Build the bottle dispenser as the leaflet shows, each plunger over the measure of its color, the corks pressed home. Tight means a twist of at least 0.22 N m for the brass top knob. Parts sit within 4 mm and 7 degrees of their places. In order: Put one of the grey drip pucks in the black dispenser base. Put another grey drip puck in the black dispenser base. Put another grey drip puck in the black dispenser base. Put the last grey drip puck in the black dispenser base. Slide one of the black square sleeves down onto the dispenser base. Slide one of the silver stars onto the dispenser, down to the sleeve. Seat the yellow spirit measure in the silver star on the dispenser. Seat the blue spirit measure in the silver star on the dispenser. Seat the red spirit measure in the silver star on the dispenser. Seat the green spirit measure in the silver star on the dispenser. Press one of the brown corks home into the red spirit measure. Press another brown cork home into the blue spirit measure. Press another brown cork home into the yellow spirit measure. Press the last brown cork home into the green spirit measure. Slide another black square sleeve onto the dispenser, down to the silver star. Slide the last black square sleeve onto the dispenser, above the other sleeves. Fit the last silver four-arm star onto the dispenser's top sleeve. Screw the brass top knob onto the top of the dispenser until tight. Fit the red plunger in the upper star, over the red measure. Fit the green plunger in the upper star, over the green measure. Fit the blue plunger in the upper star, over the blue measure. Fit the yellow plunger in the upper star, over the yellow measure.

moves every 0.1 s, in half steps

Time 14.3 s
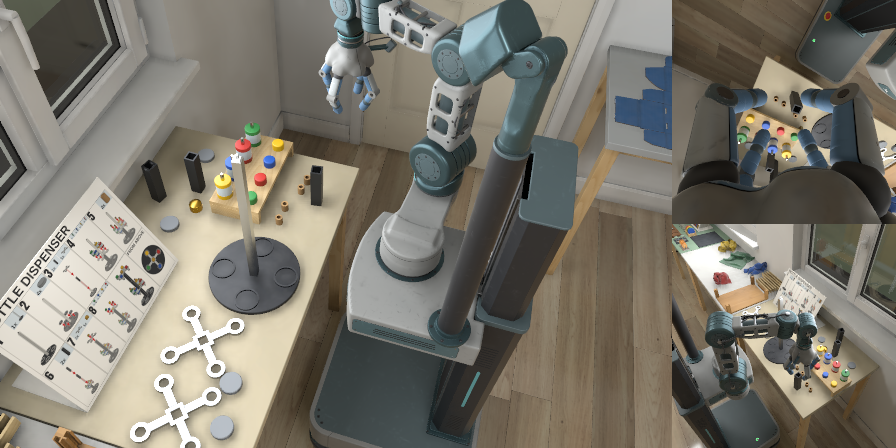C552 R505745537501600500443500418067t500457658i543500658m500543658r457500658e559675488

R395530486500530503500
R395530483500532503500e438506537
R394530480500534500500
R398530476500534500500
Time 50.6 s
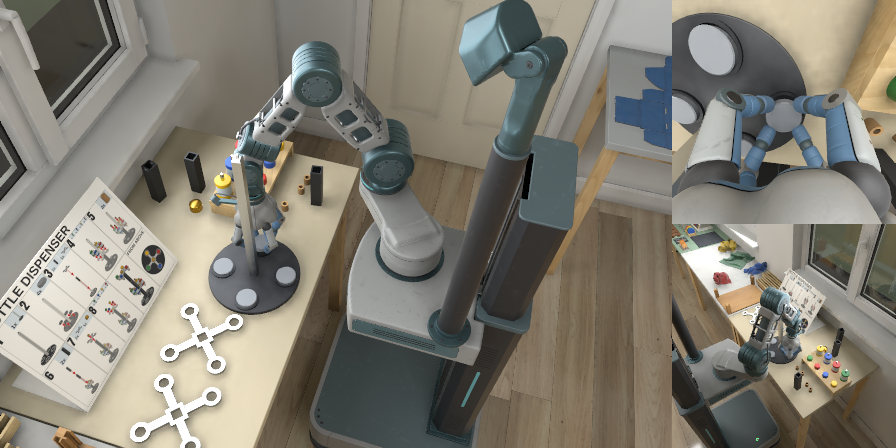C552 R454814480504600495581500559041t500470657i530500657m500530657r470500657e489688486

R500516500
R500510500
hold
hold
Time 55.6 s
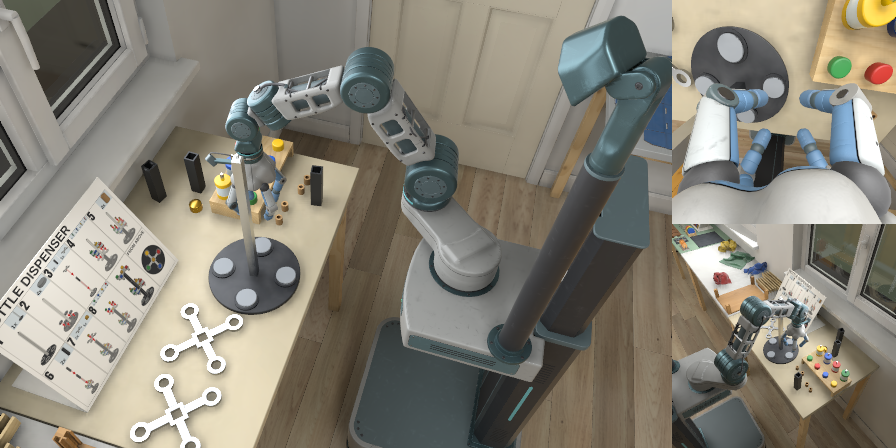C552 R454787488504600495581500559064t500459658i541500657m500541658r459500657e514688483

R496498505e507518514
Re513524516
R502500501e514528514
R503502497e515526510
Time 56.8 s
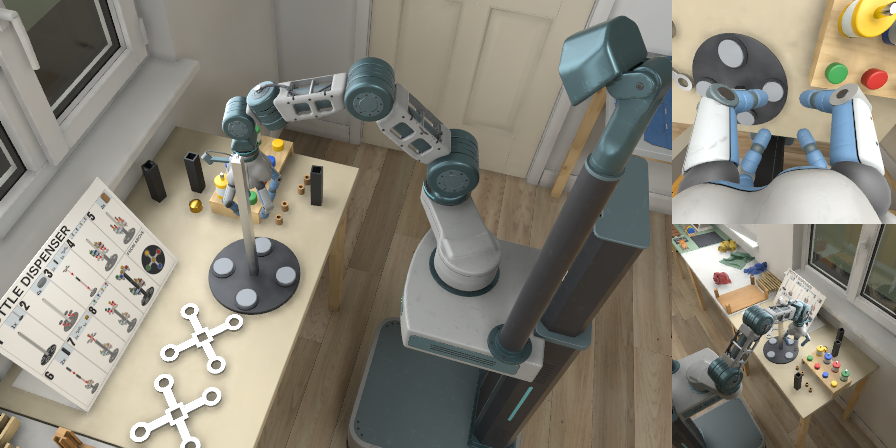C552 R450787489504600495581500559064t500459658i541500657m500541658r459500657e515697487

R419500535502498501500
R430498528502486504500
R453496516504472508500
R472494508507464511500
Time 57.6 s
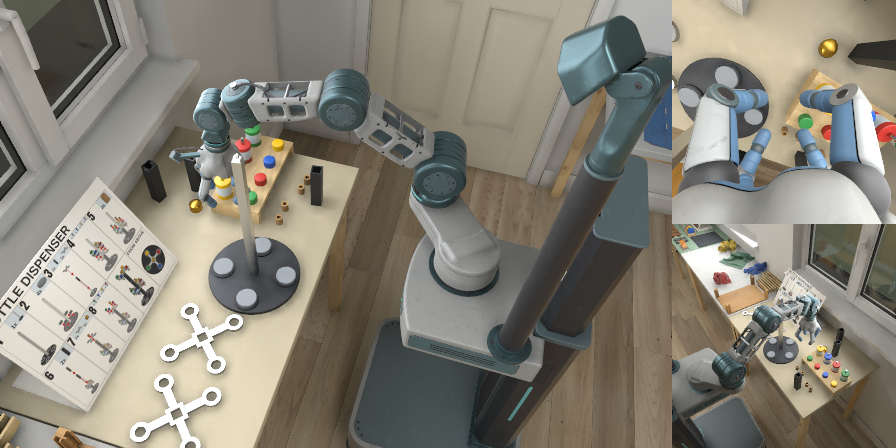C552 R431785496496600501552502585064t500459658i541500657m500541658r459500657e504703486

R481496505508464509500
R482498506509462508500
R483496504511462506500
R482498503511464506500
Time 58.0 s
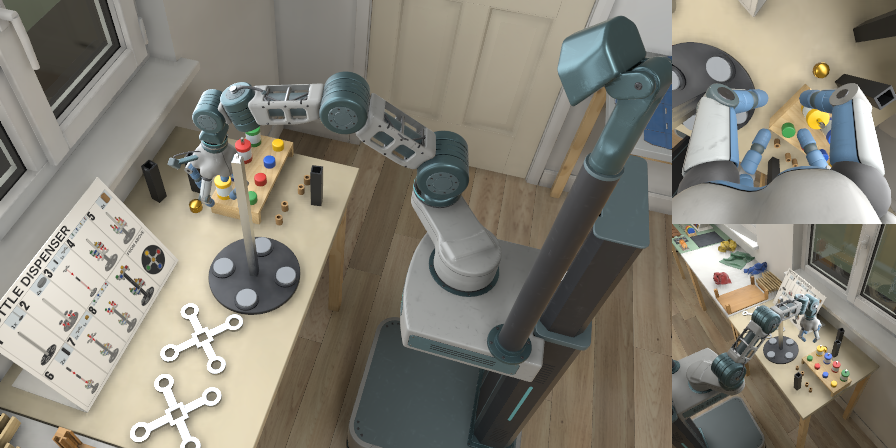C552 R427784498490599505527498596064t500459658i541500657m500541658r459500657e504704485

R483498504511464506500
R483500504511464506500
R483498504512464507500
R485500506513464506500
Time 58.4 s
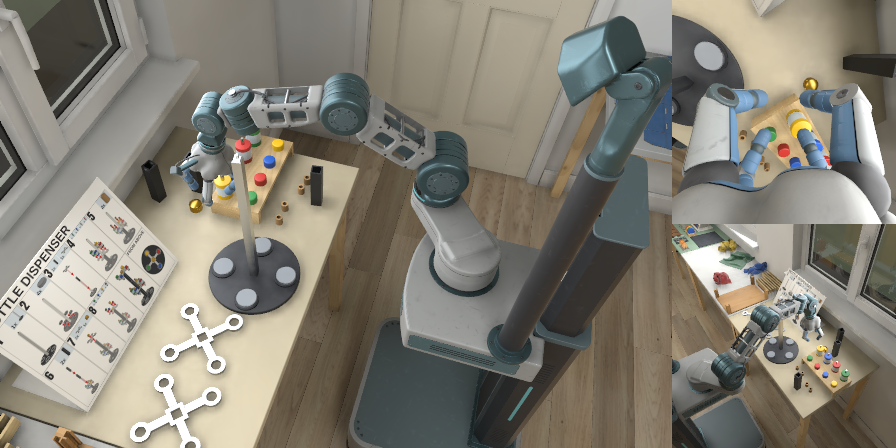C552 R423784499483598509500491600064t500459658i541500657m500541658r459500657e504704484

R485500506513464506500
R486502504513464503500
R488502505513464503500
R485502506515464504500
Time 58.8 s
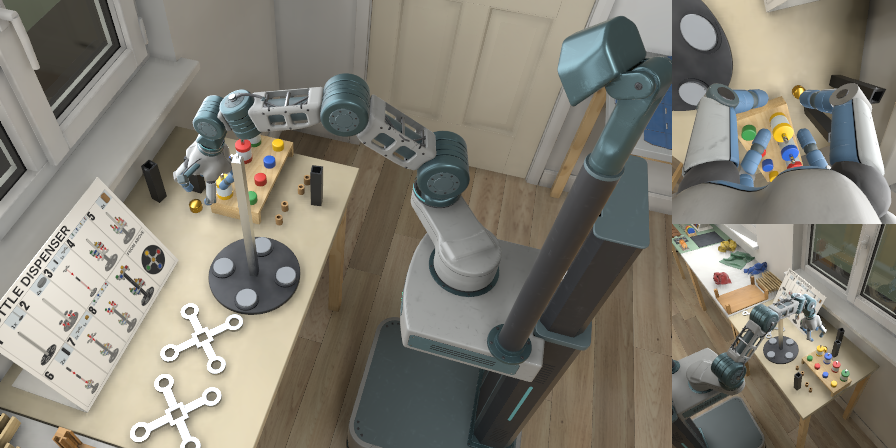C552 R420784500477597513474481595064t500459658i541500657m500541658r459500657e504704483

R485502506515464504500
R485502506516464503500
R486502507516466503500
R488502505517466501500e504506495
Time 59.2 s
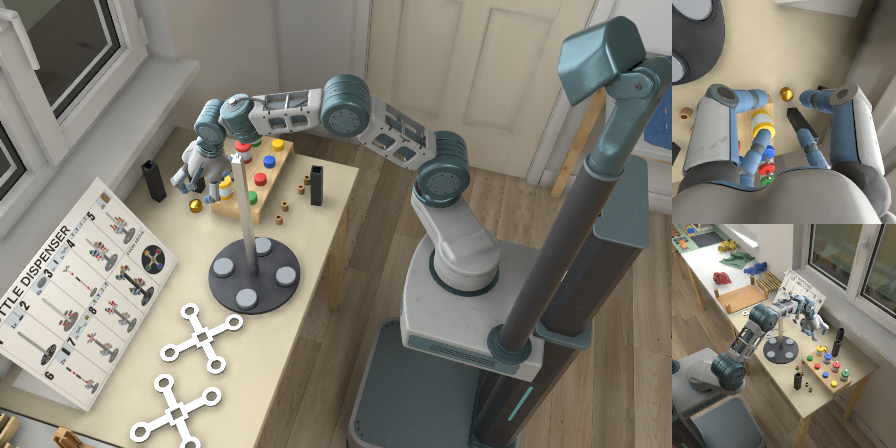C552 R417785501471594517451470582064t500459658i541500657m500541658r459500657e504704482

R488504505519466502500
R488504505519466502500
R486504504517466501500
R488502505518466500500
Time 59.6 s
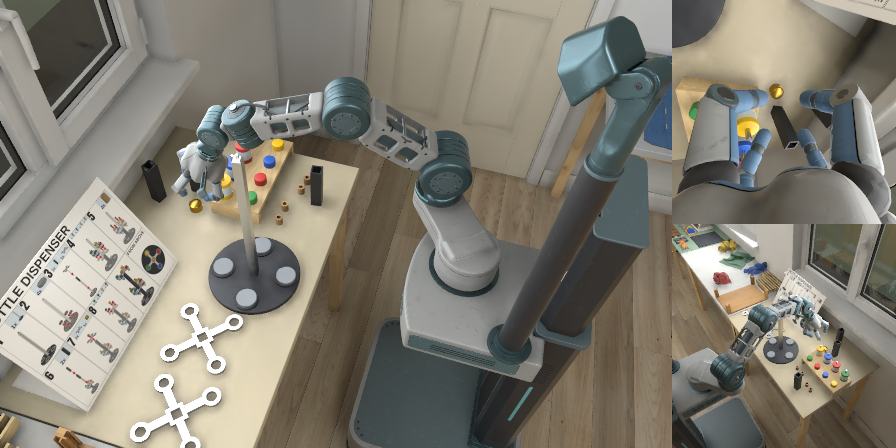C552 R414785503465591521432460562064t500459658i541500657m500541658r459500657e505705482

R488504505520466501500
R488504505520466501500
R488506505521468499500
R486506507521468499500
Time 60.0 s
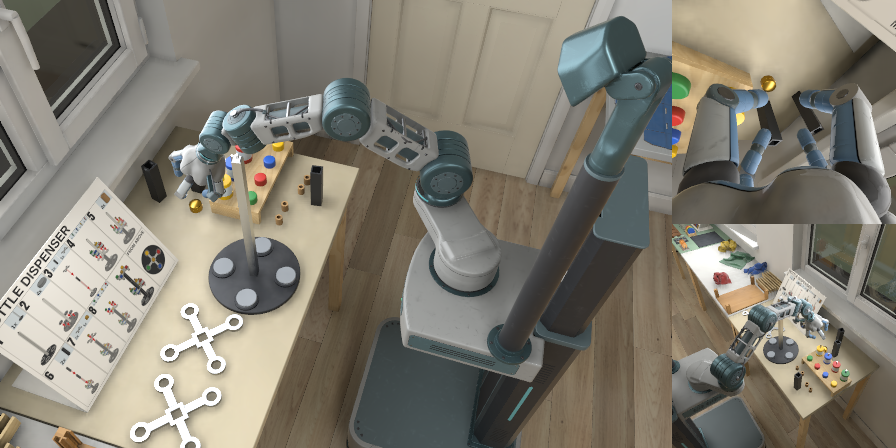C552 R411786504460588525420453537064t500459658i541500657m500541658r459500657e504705481

R488506505521468499500
R489504507523468498500
R489506507523468498500
R488506505523470498500
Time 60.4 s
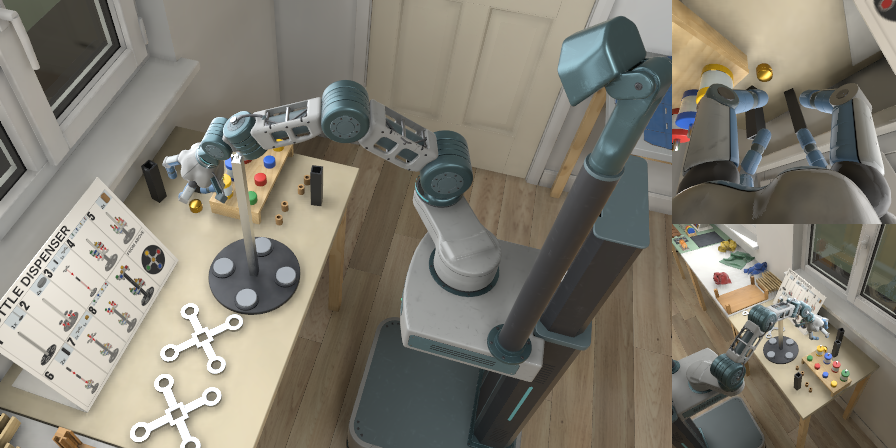C552 R409787505455585528414450512064t500459658i541500657m500541658r459500657e504706480

R488506505523470498500e501514498
R488506505525470498500e498516496
R488506508525470498500e497510497
R488508505524470496500
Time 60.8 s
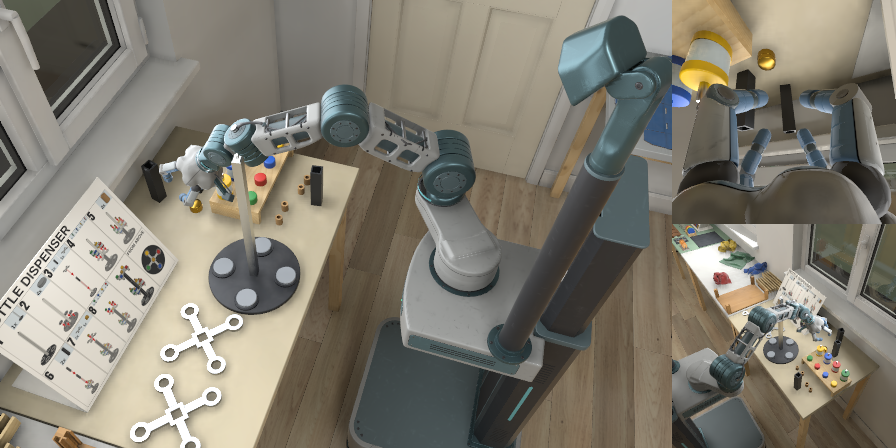C552 R406789507449580533414453480064t500459658i541500657m500541658r459500657e504708480

R488506505525472495500
R489506507527472496500
R488508505527472496500
R489508507527472496500
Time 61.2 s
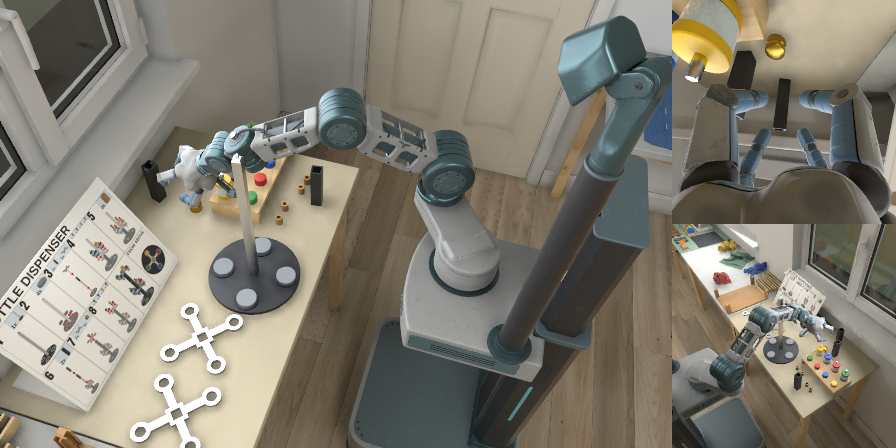C552 R403790509445575536420463454064t500459658i541500657m500541658r459500657e502710479

R488508505527472496500
R489508507528474495500
R488508508528474495500
R486508507528474495500
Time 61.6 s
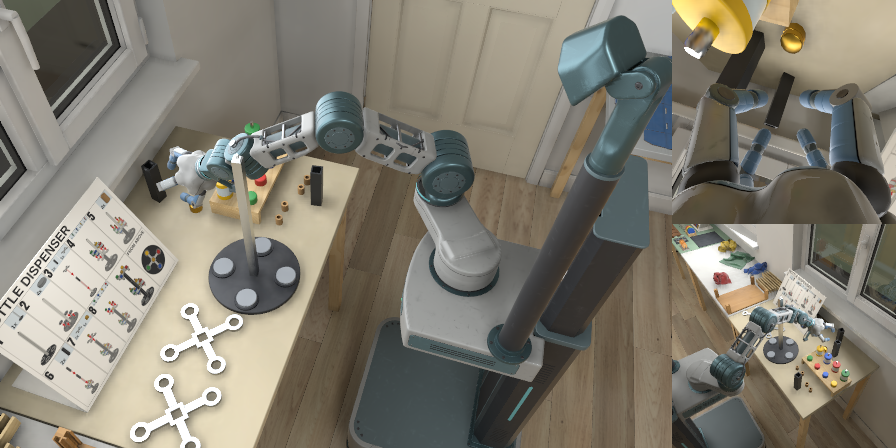C552 R401791510441571539428476435064t500459658i541500657m500541658r459500657e501711479

R488508508528476495500
R488508508529476493500
R488510508531476494500
R486510507531476494500
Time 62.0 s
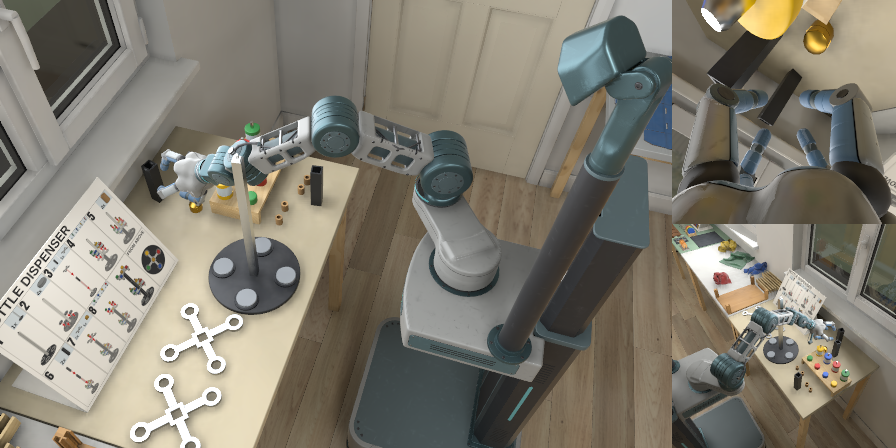C552 R397793512436564542443497418064t500459658i541500657m500541658r459500657e499714478

R486510507529476493500
R486510507530478491500
R487510510532480493500
R485512509532480493500e490526497
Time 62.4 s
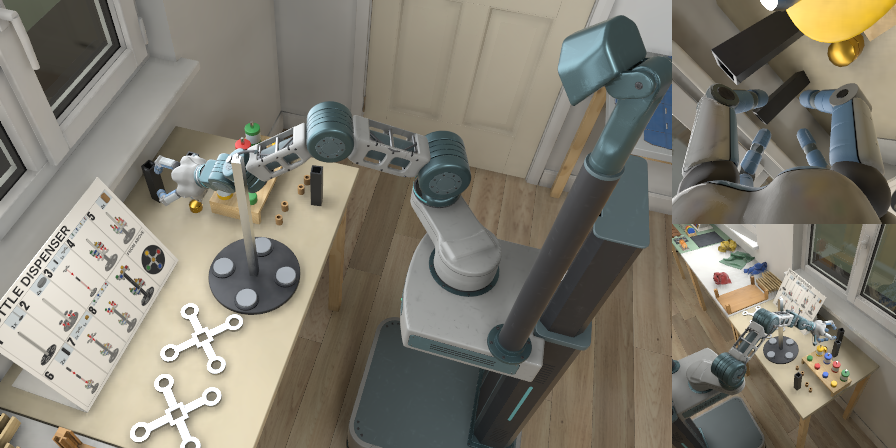C552 R394795514432558545458520411064t500459658i541500657m500541658r459500657e496718477

R485512509532478493500
R487512510532480493500
R484512510532480493500
R482514509533480491500
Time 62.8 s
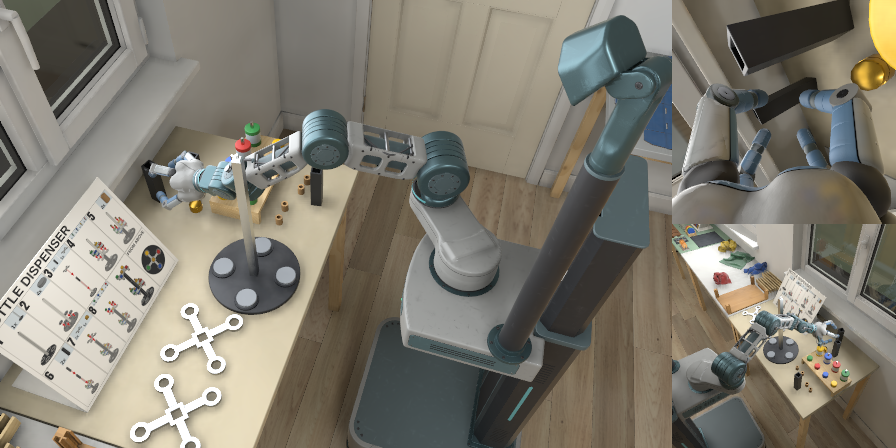C552 R391798516428552547474543413064t500459658i541500657m500541658r459500657e494723477

R485514511532482490500
R485512509528486492500
R488510508522490495500
R492506504513494497500
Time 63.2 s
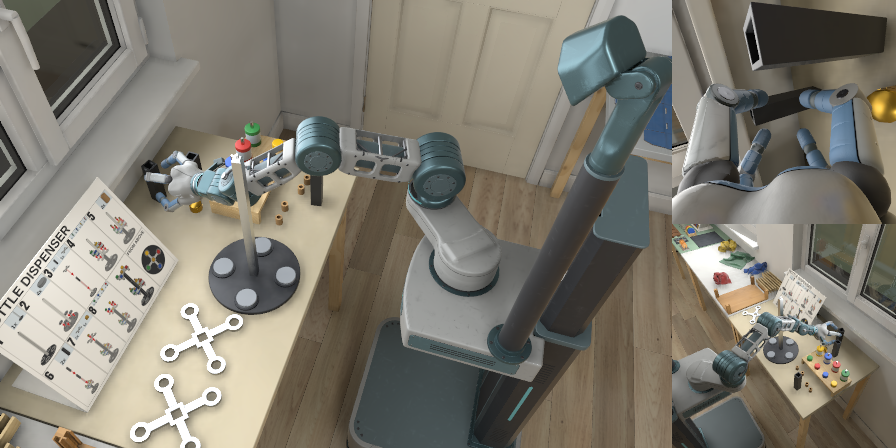C552 R388801518426546549487561422064t500459658i541500657m500541658r459500657e490727477

hold
hold
hold
R492508506
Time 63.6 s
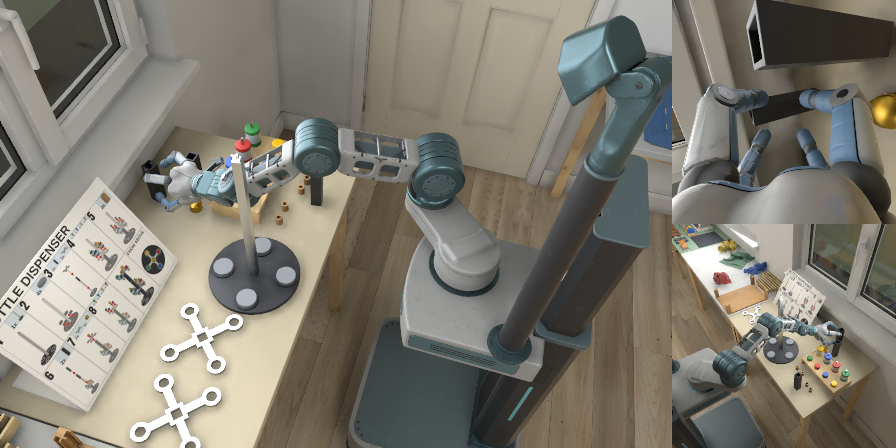C552 R387801518426546549488563423064t500459658i541500657m500541658r459500657e490728477

R483516512
R474522515500498500500
R474520515
R477518515
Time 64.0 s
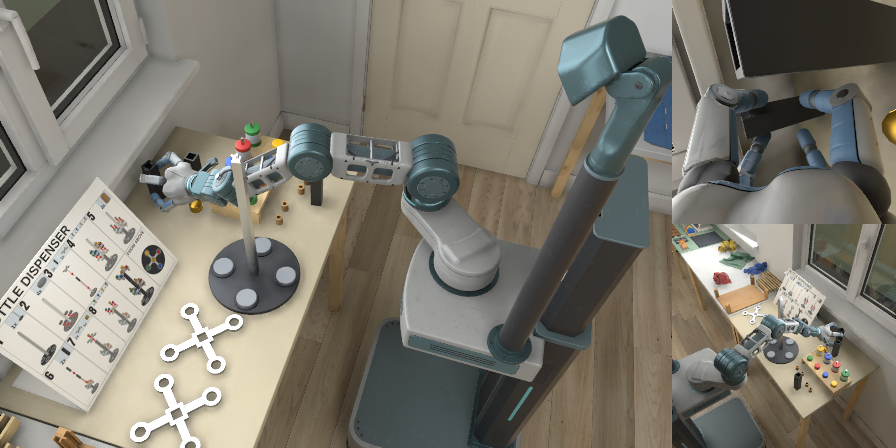C552 R382805522426546549488563423064t500459658i541500657m500541658r459500657e487733479

R481516513
R488510508500500503500
hold
R500498500
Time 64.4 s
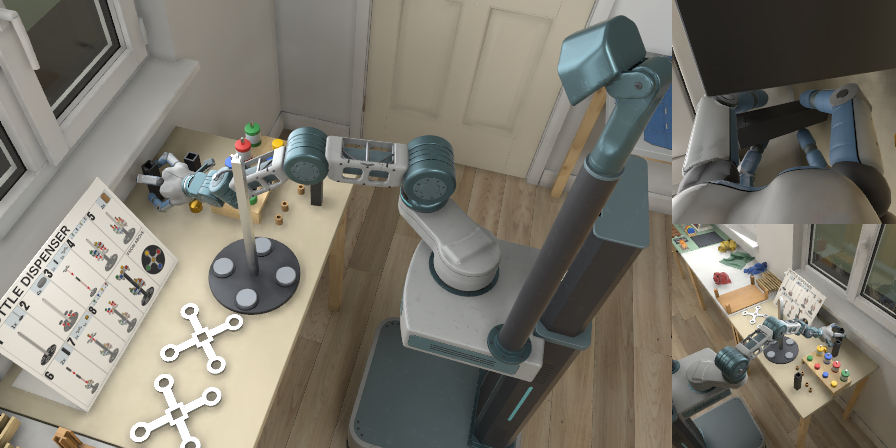C552 R380807523425545549487563423064t500459658i541500657m500541658r459500657e485736479

Rt500506500i495500500m500494500r505500500
Rt500512500i489500500m500488500r511500500
Rm500488500r511500500
Rt500504499i495500499m500494498r505500499
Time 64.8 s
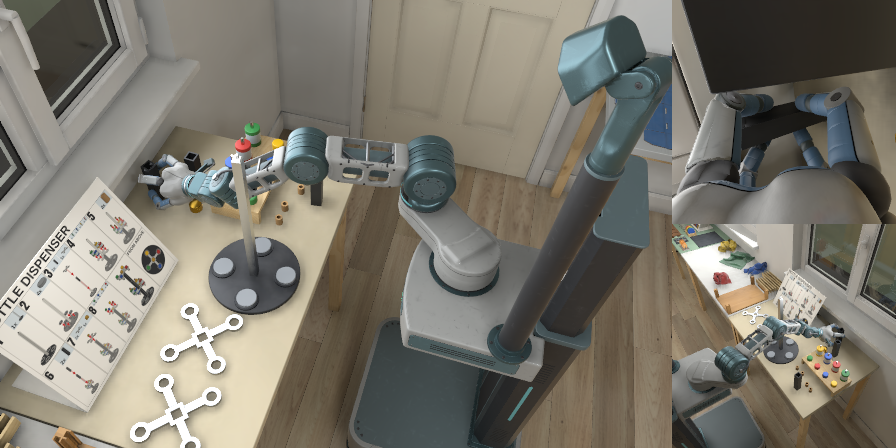C552 R380807523425545549487563423045t500468658i533500657m500532658r467500658e485736479

Rt500512495i482500493m500481492r519500493
Rt500521489i469500484m500468483r532500483
Rt500525487i464500479m500464479r537500479
Ri465500480m500465480
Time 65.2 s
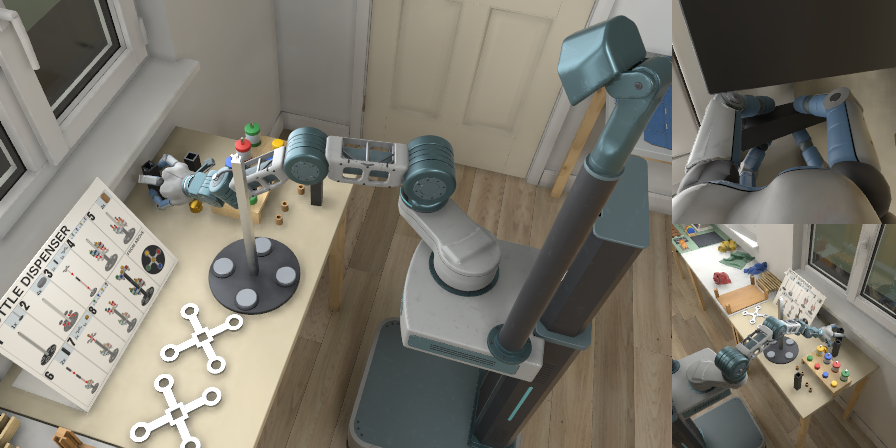C552 R380807523425545549487563423040t500471656i530500656m500530656r470500656e485736479

R500500500m500465480
Rt500522489
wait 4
R501480498
R505456497500498500500e517472504
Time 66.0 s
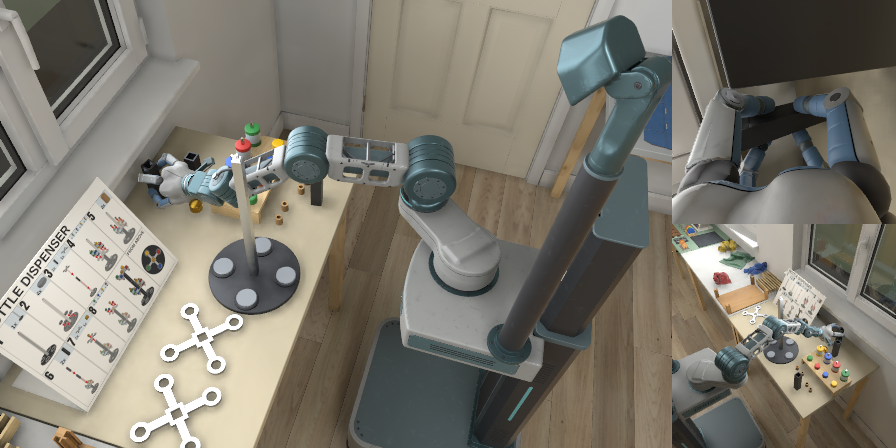C552 R380804523425545549488563423040t500471656i530500656m500530656r470500656e485735479

R510428490500496500500
R517408486498494499500
R521396478500494500500
R525394476501494498500
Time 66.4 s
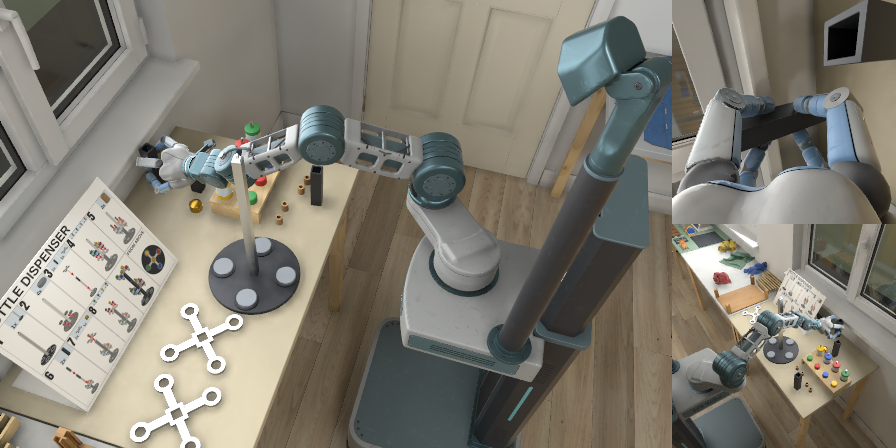C552 R384785519423545546491563423040t500471656i530500656m500530656r470500656e493721480

R527394473501492498500
R529394472498492499500e560430500
R530394470498492499500
R530396470500492500500
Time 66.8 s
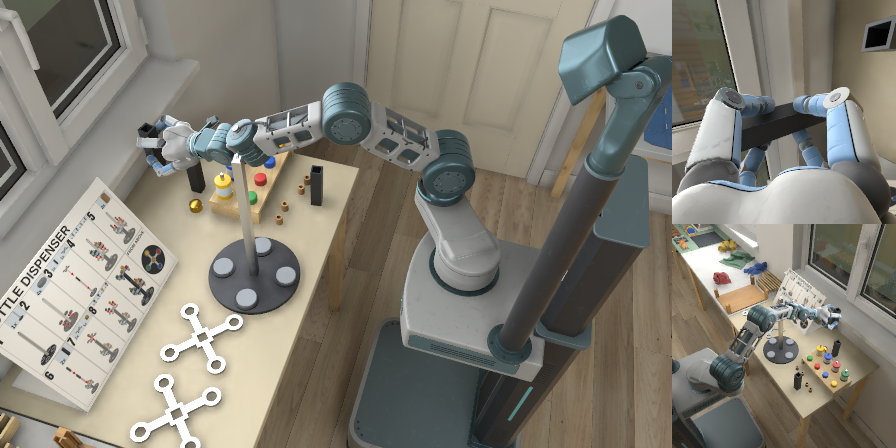C552 R390762513421545541495563422040t500471656i530500656m500530656r470500656e504706479

R531396469500490500500
R534396468500490500500
R535396467498490499500
R535400467498490499500
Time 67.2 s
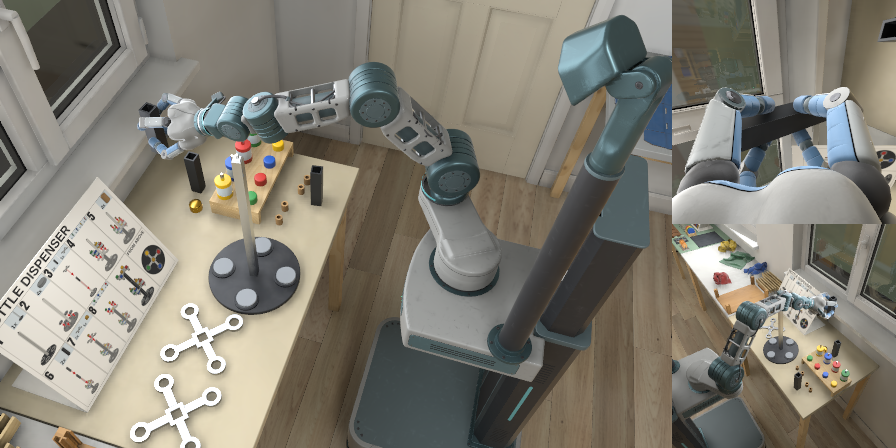C552 R397741506418545535501563422040t500471656i530500656m500530656r470500656e517693479

R536400465500490500500
R539400465500490500500
R542400462501490498500
R543404460500490497500e557474497
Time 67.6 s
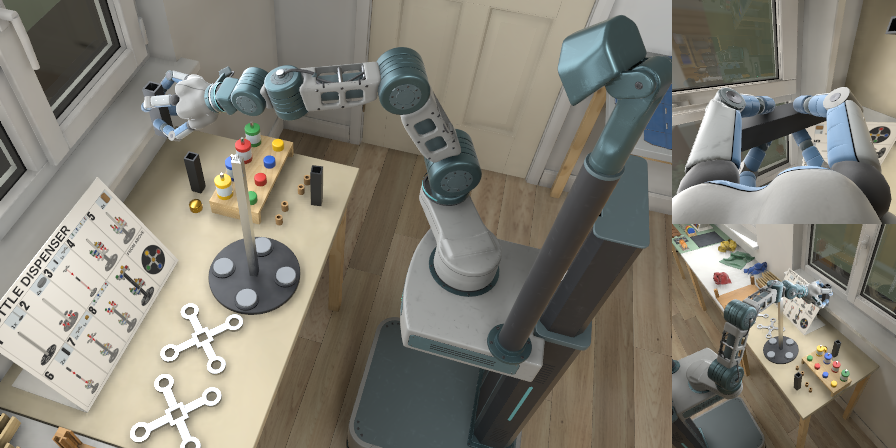C552 R406720498416545530506563423040t500471656i530500656m500530656r470500656e530684478

R546406457498490499500
R550408458500492500500
R554412454500490500500
R558418449500490500500
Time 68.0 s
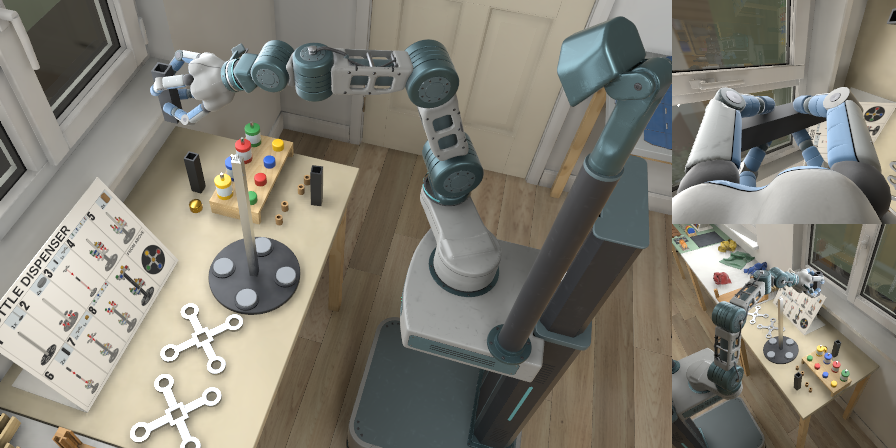C552 R415703490414545525511563423040t500471656i530500656m500530656r470500656e542679477

R565424447500490500500
R568434442500492500500
R575450438500492497500
R579466433500492497500
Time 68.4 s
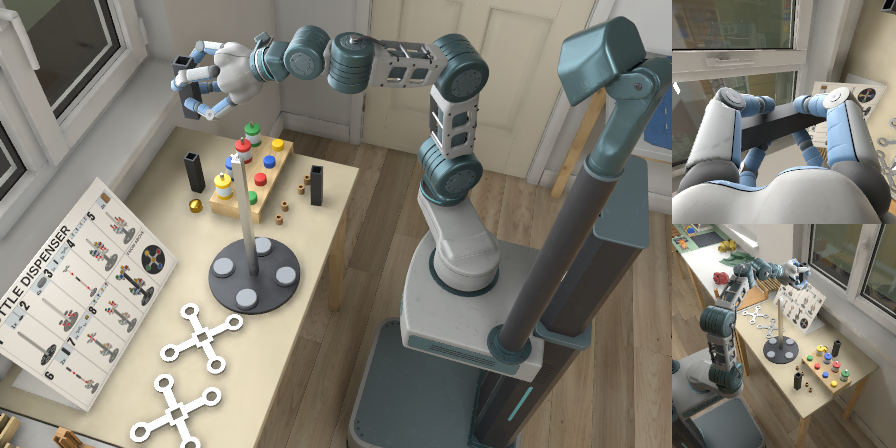C552 R430690478413545519516563424040t500471656i530500656m500530656r470500656e554676478

R583484431500492500500
R583504431500494500500e550496515
R573526441500494497500
R558540452500496497500
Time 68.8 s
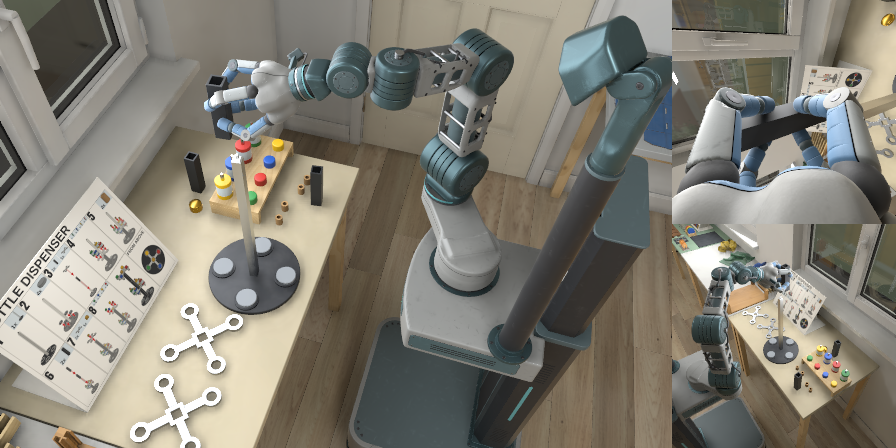C552 R448691463412545515520563425040t500471656i530500656m500530656r470500656e565675481

R533544470
R516538484500498497500
R507522495
Rt500521490i465499480r536499479
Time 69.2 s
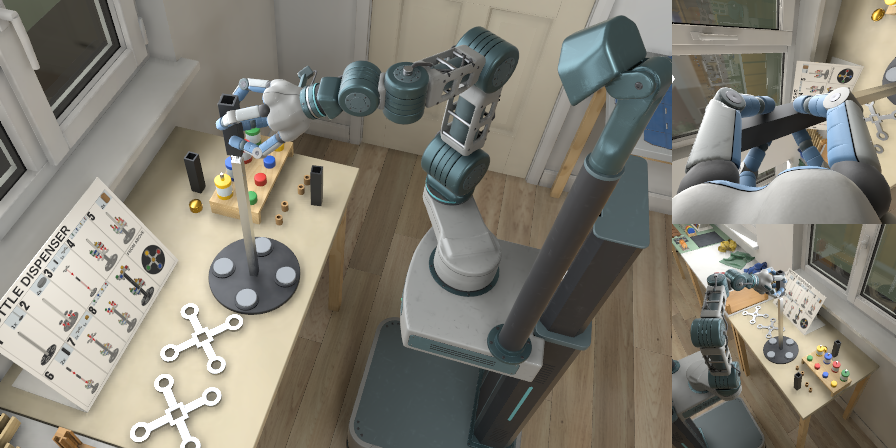C552 R452697460412545514521563425040t500471656i530500656m500530656r470500656e568675483

hold
hold
hold
R500508500499498502500
R500516497496498502500
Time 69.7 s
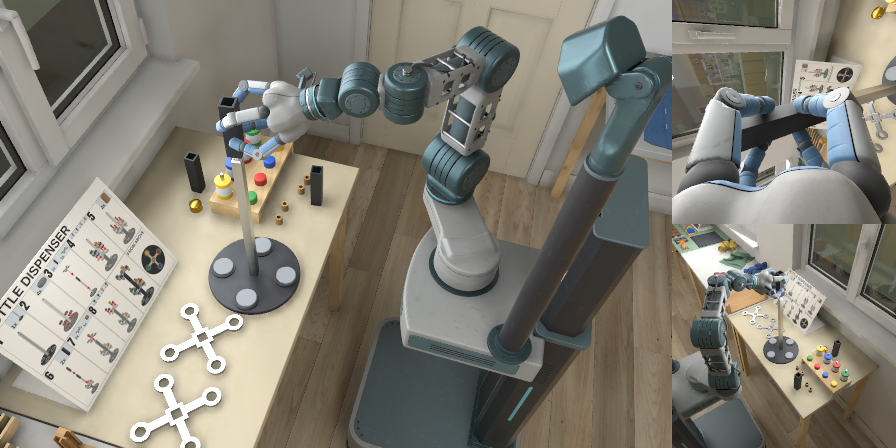C552 R452698460412546513521563425040t500471656i530500656m500530656r470500656e568675483

R500524500
R500530500
R500536500
R502544501
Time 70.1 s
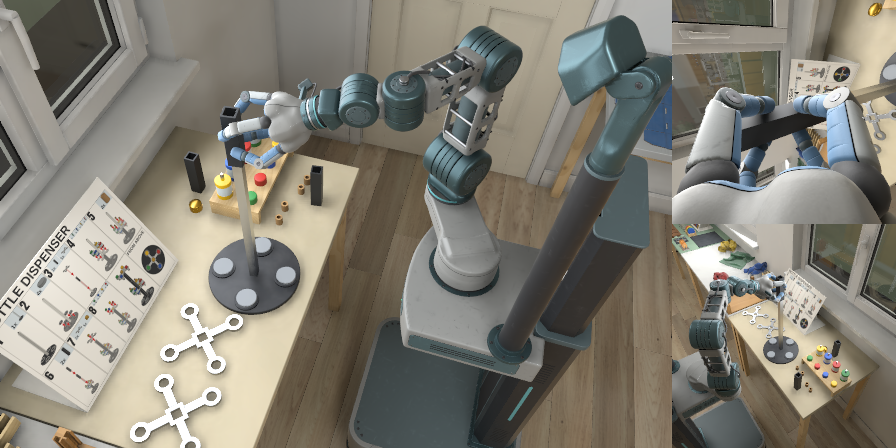C552 R452705460412545512521562424040t500471656i530500656m500530656r470500656e569675484

R500566500
R500588500
R500602500
R500610500
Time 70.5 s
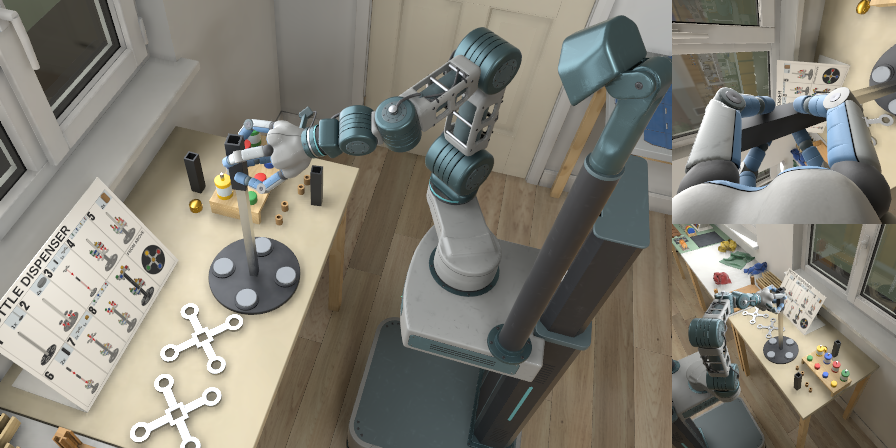C552 R451724460412545512521562424040t500471656i530500656m500529656r470500656e569675482

R501612498
R501612498e464506462
R500612500
R501612498i465499480r536499479
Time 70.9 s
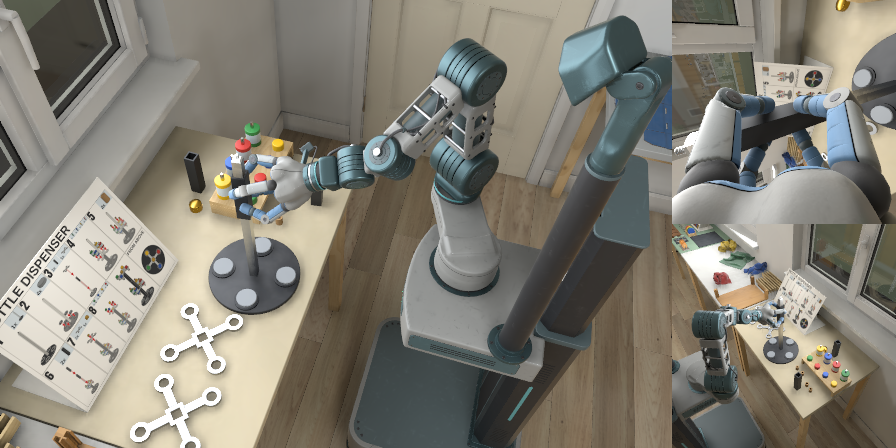C552 R452748460412545512521562424040t500471656i530500656m500529656r470500656e561676475

R498614499i465499480r536499479
R500614500i465499480r536499479
R500612500i465499480r536499479
R501612498i465499480r536499479e430562437
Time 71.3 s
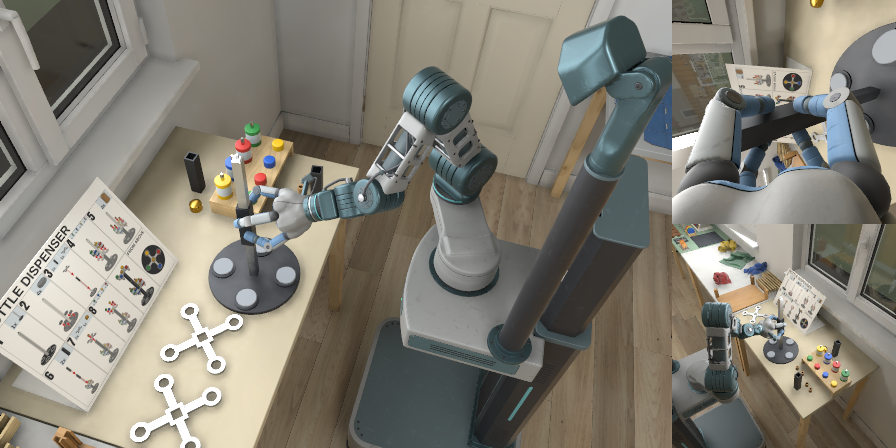C552 R451773460412545512521562424040t500471656i530500656m500529656r470500656e545683463

R501612498t500521491i465499480r536499479e434576438
R500610500i465499480r536499479e442588444
R500602500i465499480r536499479
R501590498i465498480r536499479
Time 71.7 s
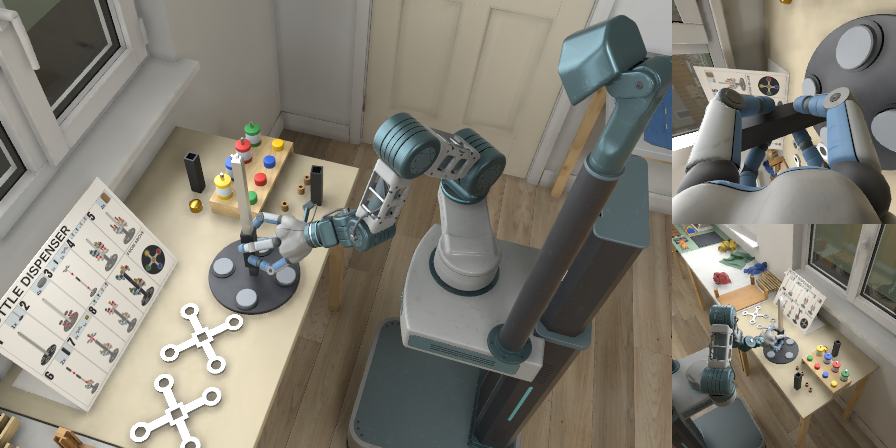C552 R452795460412545512521562424040t500471656i530500656m500529656r470500656e532700451

R500570500i465498480r536498479
R500548500i465498480r536498479
R501524498i465498480r536498479
Ri465498480r536498479
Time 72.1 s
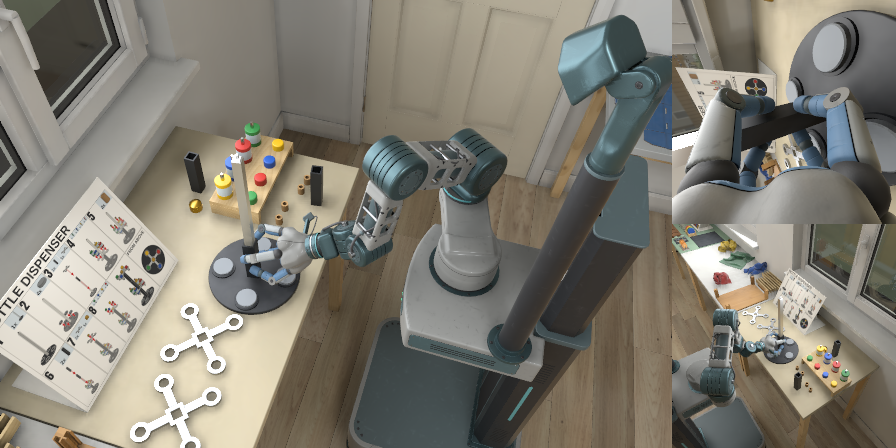C552 R452804460412545512521562424040t500471656i530500656m500529656r470500656e528711447

Ri465498480r536498479
Ri465498480r536498479
Ri465498480r536498479
R500500500i465498480r536498479
Ri465498480r536498479
Ri465498480r536498479
Ri465498480r536498479
Ri465498480r536498479
Ri465498480r536498479
Ri465498480r536498479
Ri465498480r536498479
Rt500515494i474498487m500475487r527498486
Rt500504498i492500497m500492497r508500497
Rt500499500i501500500m500501500r499500500
Rt500497500i503500500m500503500r497500500
Rt500495500i505500500m500506500r495500500
Rt500487501i513500501m500513501r488500501
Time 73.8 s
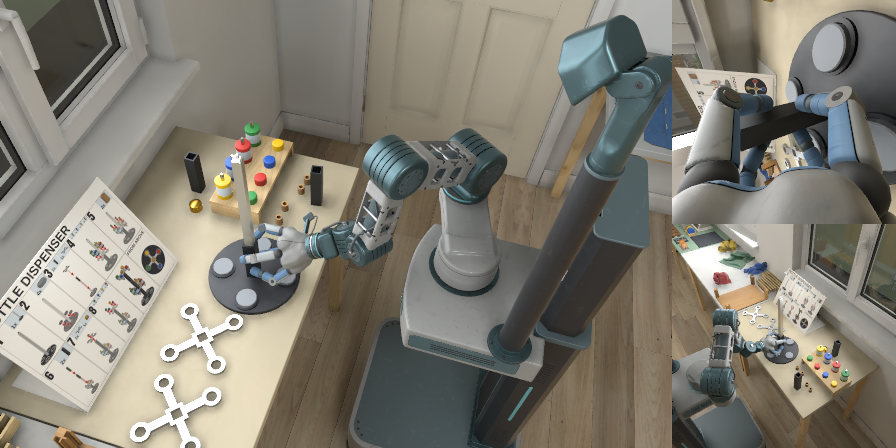C552 R452804460412545512521562424047t500467656i534500656m500533656r466500656e528711447

Rt500485501i515500501m500515501r486500501
Rt500491501i510500501m500509501r491500501
Rt500498500i503500500m500503500r497500500
Rt500501500i499500500
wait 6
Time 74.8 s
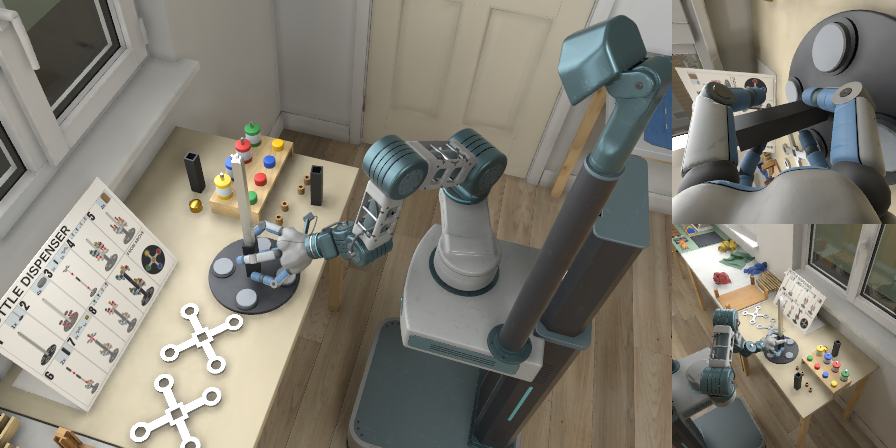C552 R452804460412545512521562424071t500455657i545500657m500545657r455500657e528711447

R500470500e503474500
R500438500e511444509
R498418499e524422525
R500414500e539420538
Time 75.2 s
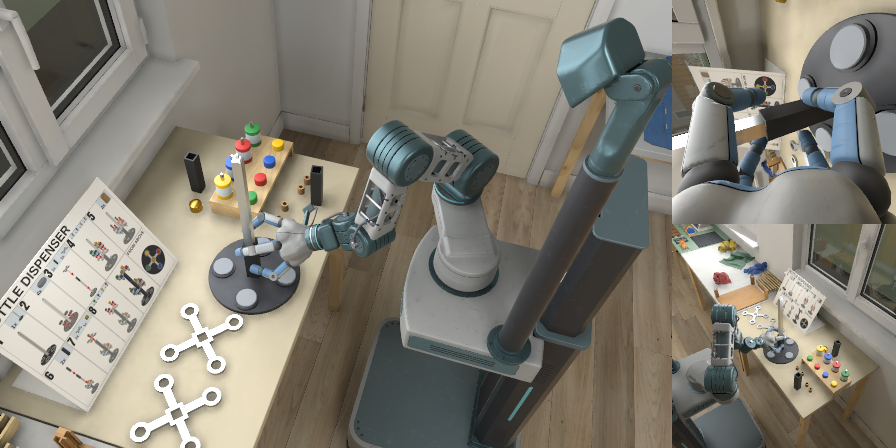C552 R452794460412545512521562424071t500455657i545500657m500545657r455500657e530700450

R500408500
R500410500
R498410499e563440555
R500410500
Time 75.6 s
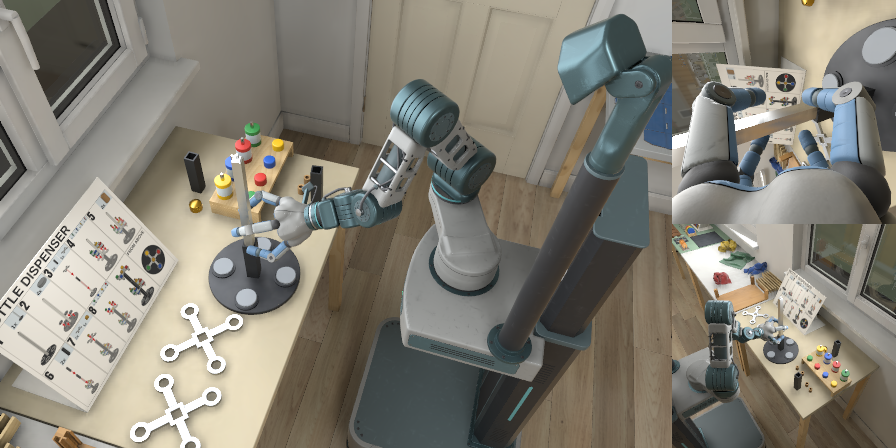C552 R452777460412545512521562424071t500455657i545500657m500545657r455500657e541685460

R502408501
R500408500
R500410500
R503408500
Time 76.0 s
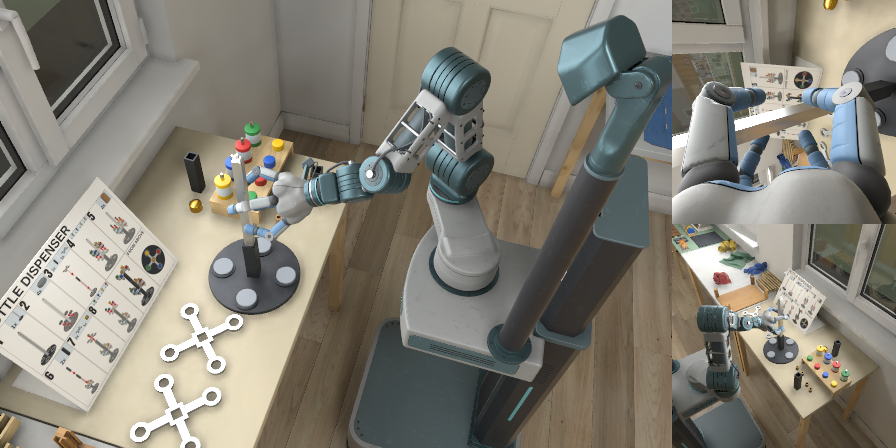C552 R452755460412545512521562424071t500455657i545500657m500545657r455500657e555677472

R504410498
R507410498
R514414499
R524420496
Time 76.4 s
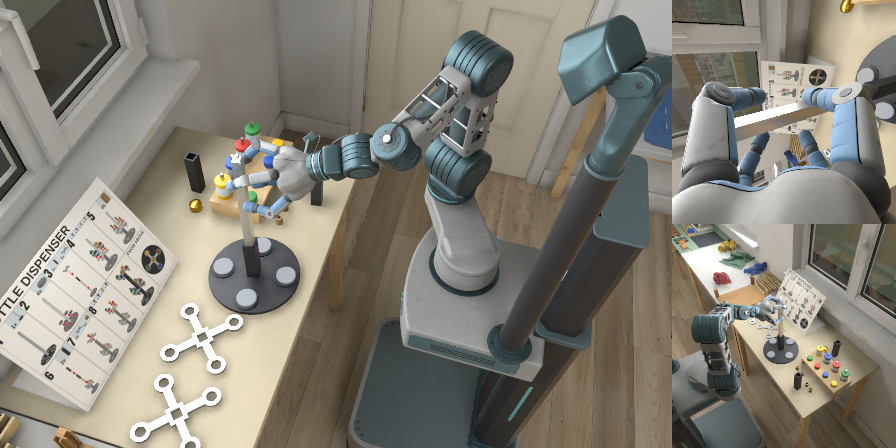C552 R454736460412545512521562424071t500455657i545500657m500545657r455500657e566675481

R536438494
R544456494
R530464499501500498500
R509462502503500497500
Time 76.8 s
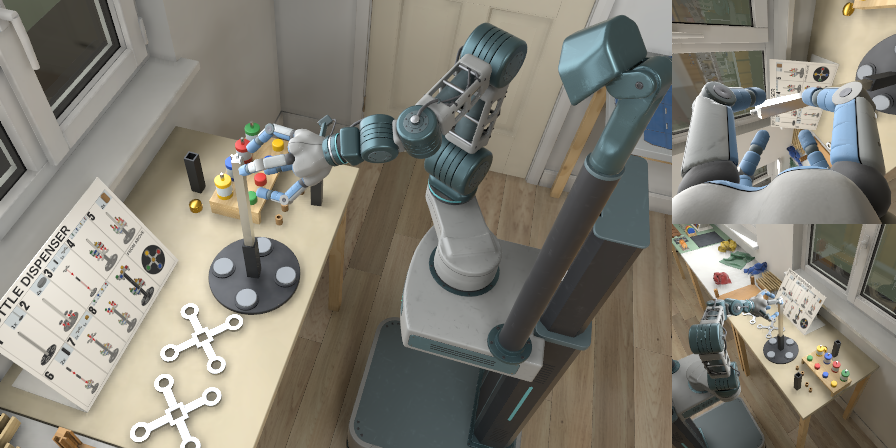C552 R462724459412546512522562424071t500455657i545500657m500545657r455500657e573675487

R485450506504498493500
R469436506503498490500t500494500i506500500m500506500r494500500
R466432503503498490500
R467438499503498490500t500494500i506500500m500506500r494500500
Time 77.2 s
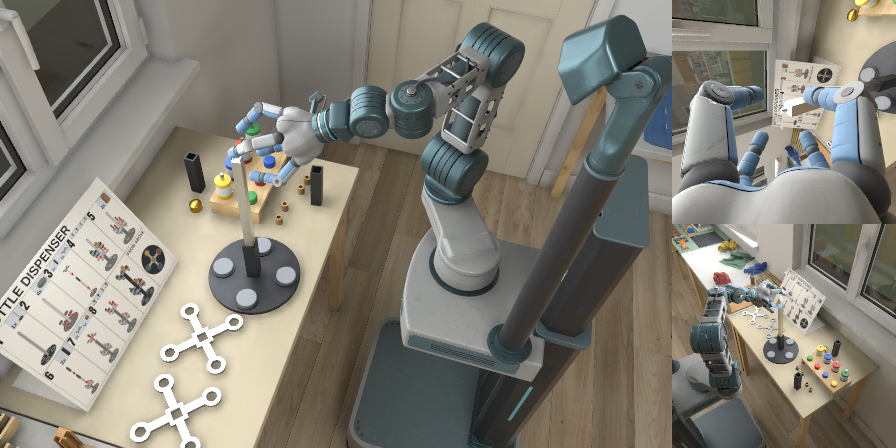C552 R457712460415551512527562426078t500451657i548500657m500548657r452500657e571676487

R468444492505498491500t500492500i509500500m500509500r491500500
R468448489505498491500t500494500i506500500m500506500r494500500
R470454480505498491500t500489500i512500500m500512500r488500500
R472460471502496491500t500495500i505500500m500506500r494500500
